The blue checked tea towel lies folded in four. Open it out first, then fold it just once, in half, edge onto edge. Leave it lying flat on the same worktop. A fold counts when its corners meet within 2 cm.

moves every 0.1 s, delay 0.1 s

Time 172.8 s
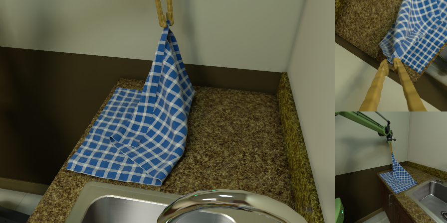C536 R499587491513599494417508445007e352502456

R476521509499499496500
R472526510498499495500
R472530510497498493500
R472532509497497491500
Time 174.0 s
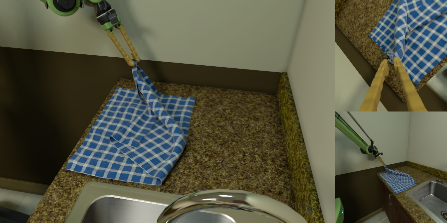C536 R469627500549585484430528434007e332495458

R479536506496498491500
R480534505496498492500
R483532504497498494500
R486528503497499496500
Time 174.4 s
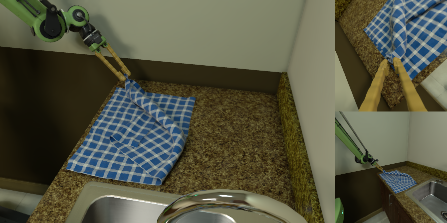C536 R460644502563575480437534430007e338498466

R489522502498500497500
R492517503499500498500
R495508501499500499500
R498502501
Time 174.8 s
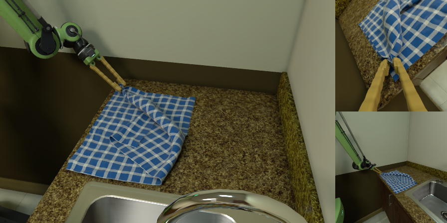C536 R456654503568570479440536428007e345503473

hold
hold
R499499503
R498500505500500500506
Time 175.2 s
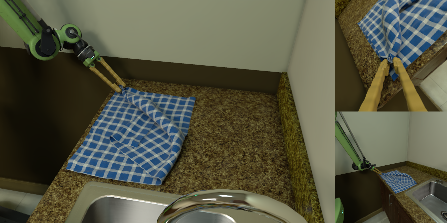C536 R456655503568570478440535428007e346503474

R499500504
R499498502500500500520
R499497501
R498496500500500500510
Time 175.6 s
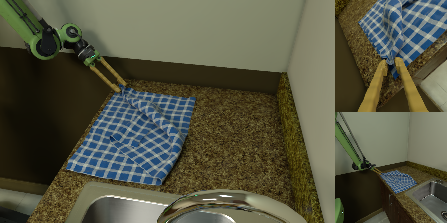C536 R456655504568570478440535428019e346504475

R495491500
R492486500
R490482500
R490482500
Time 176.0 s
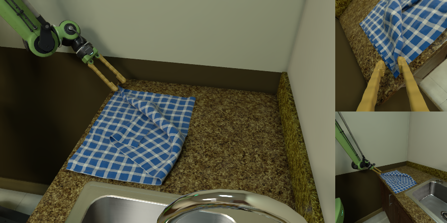C536 R454652504567571478440535428029e342501473

R490484500
R492487501500500500503
R495493500
R498497500
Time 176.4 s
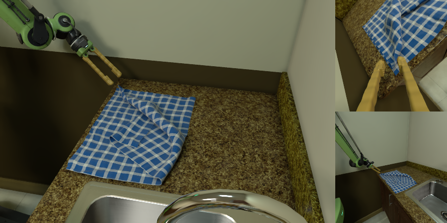C536 R450645504567571478440535428029e335498468

hold
hold
hold
hold
R502497492498496502500
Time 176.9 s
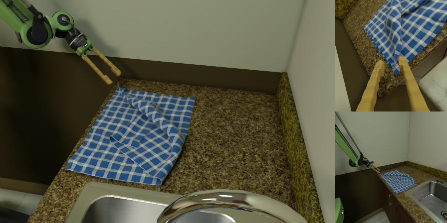C536 R450644504567571478440535428032e334497468

R506495483496493506503
R509493472494490509500
R512492465492486511504
R514491457490483513500
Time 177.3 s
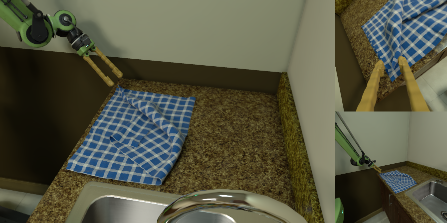C536 R453643497563575481445526421035e333495462

R516491452490481515500
R517494450491479515500
R517497448493477514505
R517499448494476513500
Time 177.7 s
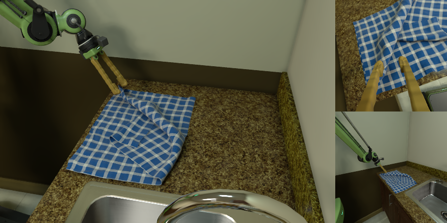C536 R460640476550586487467505406036e330493451

R517500448494476513503
R517501448493476513500
R517501448493476513500
R516501448494476513500
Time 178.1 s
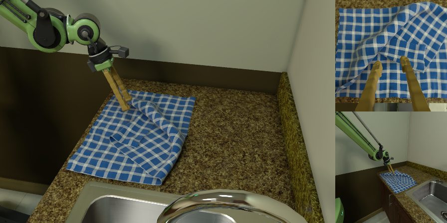C536 R468640453534594495503494400043e335494444

R516502447494476513504
R515505450494478513500
R514509454496480511500
R513512460498482509500
